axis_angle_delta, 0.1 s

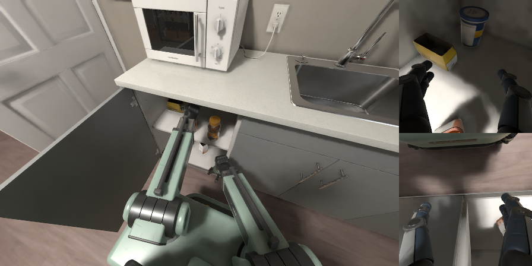R 403 35 370, 11 -4 -99, 0 100 -4, 126, tips 0 -75 146, 12 74 147, -12 74 147. L 691 364 644, 72 41 -56, 51 -86 2, 122, tips 0 70 146, 12 -69 146, -12 -69 146. Camera 31 29 1237, 59 24 -77, 38 -93 0

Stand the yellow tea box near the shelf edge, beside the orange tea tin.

right position: 0.0 0.0 0.0
left position: 1.3 1.3 -0.9; rotation: -0.01 0.08 1.00 12.3; thumb: 0.0 0.1 0.0; index: 0.0 0.0 0.0; middle: 0.0 0.0 0.0
